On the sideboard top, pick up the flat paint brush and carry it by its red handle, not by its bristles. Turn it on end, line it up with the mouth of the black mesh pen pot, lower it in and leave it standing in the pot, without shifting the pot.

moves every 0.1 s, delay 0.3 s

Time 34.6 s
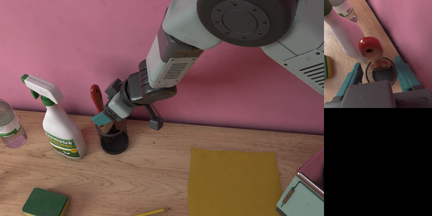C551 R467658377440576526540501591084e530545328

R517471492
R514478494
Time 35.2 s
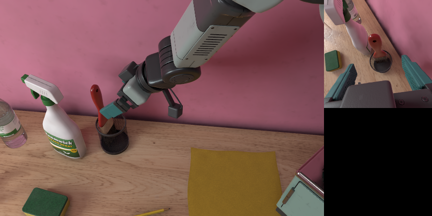C551 R477642372440576526540501591094e546529326

hold
hold
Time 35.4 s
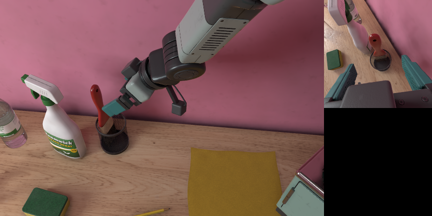C551 R478641372440576526540501591094e546529326

hold
hold
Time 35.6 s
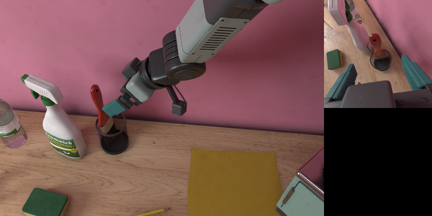C551 R478641372440576526540501591094e546529326

hold
hold
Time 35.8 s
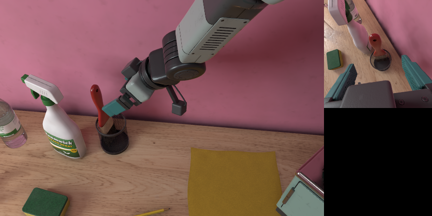C551 R478641372440576526540501591094e546529326

hold
hold
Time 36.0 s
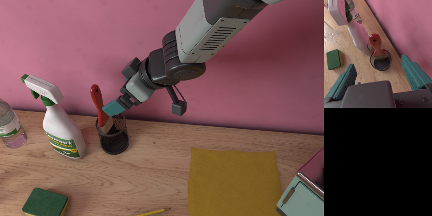C551 R478641372440576526540501591094e546529326

hold
hold
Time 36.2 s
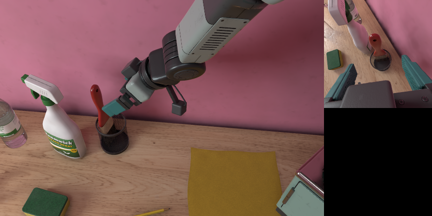C551 R478641372440576526540501591094e546529326

done
